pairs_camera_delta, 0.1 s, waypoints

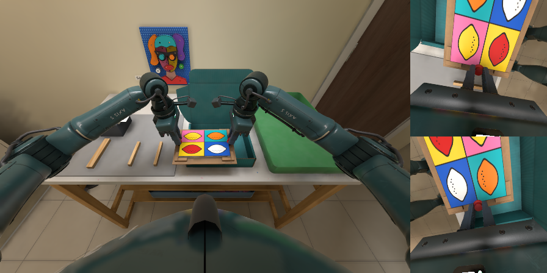R 96 8 530, -15 67 72, 0 -73 68, 17. L -99 10 531, 17 68 71, 0 72 -69, 17. Base. Head 0 46. Camera 500, 0 -70 -72

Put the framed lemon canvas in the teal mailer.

R: position x=+0 y=+0 z=+0 rotation rx=-0.4 ry=-0.2 rz=+0.6 grip=-16 | L: position x=+1 y=+0 z=+0 rotation rx=-0.3 ry=+0.3 rz=-0.1 grip=-17 | base forward=+0 left=-4 turn_left=+0.0 | head pan=+0.0 tilt=-0.3
